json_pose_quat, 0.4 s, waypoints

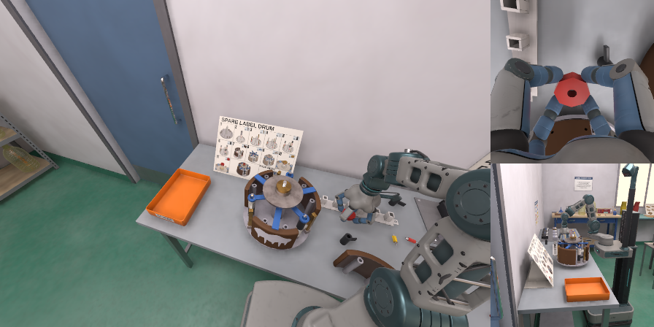R 469 -107 105, -1 0 -100, -78 62 1, 41, tips 0 -30 156, 30 0 156, 0 30 157, -30 0 157. Base. Camera 18 185 740, 68 20 -71, 28 -96 0
{"arm": {"position": [0.469, -0.107, 0.105], "rotation": [0.005, 0.434, -0.901, -0.001], "gripper": 0.041, "thumb": [0.000, -0.030, 0.156], "index": [0.030, 0.000, 0.156], "middle": [0.000, 0.030, 0.157], "ring": [-0.030, 0.000, 0.157]}, "base": [0.000, 0.000, 0.000]}

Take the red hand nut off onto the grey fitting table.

{"arm": {"position": [0.470, -0.110, 0.035], "rotation": [-0.001, 0.405, -0.914, 0.001], "gripper": 0.026, "thumb": [0.000, -0.013, 0.149], "index": [0.000, -0.001, 0.140], "middle": [0.000, -0.001, 0.141], "ring": [0.000, -0.001, 0.141]}}
